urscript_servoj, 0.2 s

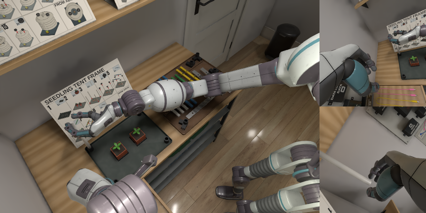R joints 49 25 -33 92 -144 17 92, 913 -95 291, 99 -10 2, 10 100 0, 26, tips 21 34 153, 34 81 154, 9 81 154. L joints 84 51 -49 112 66 -86 31, 697 199 435, 0 0 -100, -94 34 0, 36, tips 21 -30 153, 34 -86 155, 9 -86 154. Torso joints 534. Base. Camera 532 303 1003, 4 -57 -82, -100 -6 -1
servoj([0.8513, 0.4367, -0.5721, 1.6064, -2.5065, 0.3027, 1.6041]) # right
rq_move(198) # right
set_thumb([0.021, 0.034, 0.153]) # right
set_index([0.034, 0.081, 0.154]) # right
set_middle([0.009, 0.081, 0.154]) # right
servoj([1.4669, 0.8824, -0.8585, 1.9493, 1.1532, -1.5023, 0.5455]) # left
rq_move(178) # left
set_thumb([0.021, -0.030, 0.153]) # left
set_index([0.034, -0.086, 0.155]) # left
set_middle([0.009, -0.086, 0.154]) # left
set_torso([0.534])
set_base([0.000, 0.000, 0.0000])

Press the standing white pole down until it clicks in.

servoj([0.8752, 0.4658, -0.5719, 1.6312, -2.5019, 0.3278, 1.6381]) # right
set_middle([0.009, 0.082, 0.154]) # right
servoj([1.4685, 0.8810, -0.8588, 1.9497, 1.1522, -1.5038, 0.5466]) # left
rq_move(179) # left
set_index([0.034, -0.086, 0.154]) # left
set_middle([0.009, -0.087, 0.154]) # left
set_base([0.000, 0.000, 0.0001])
